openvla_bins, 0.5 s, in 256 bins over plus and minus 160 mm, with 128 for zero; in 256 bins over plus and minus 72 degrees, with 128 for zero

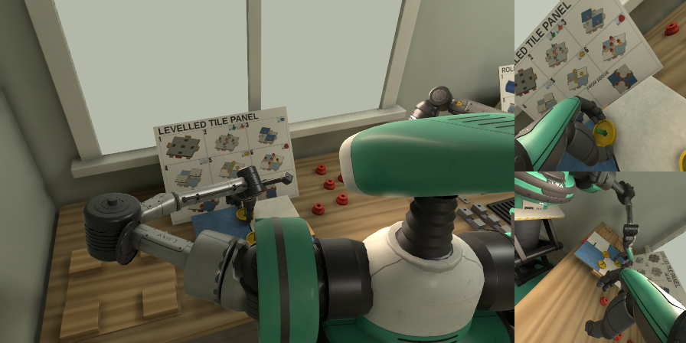R 351 7 960, 0 80 60, -95 18 -24, 64, tips 15 7 124, 24 86 126, 7 86 125, -10 40 66, -21 39 59. L -35 117 1059, -1 80 61, 31 58 -76, 46, tips 15 -14 124, 24 -74 126, 6 -75 125, -10 -42 58, -22 -41 52. Base. Camera 798, 0 -80 -60

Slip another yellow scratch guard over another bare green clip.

128 128 128 128 128 128 171 128 128 128 128 128 128 128 128 128 128 128 128 128 128 128 128 128 128 128 128 128 140 128 137 129 128 122 129 128 122 129 128 128 128 128 128 128 128 128 128
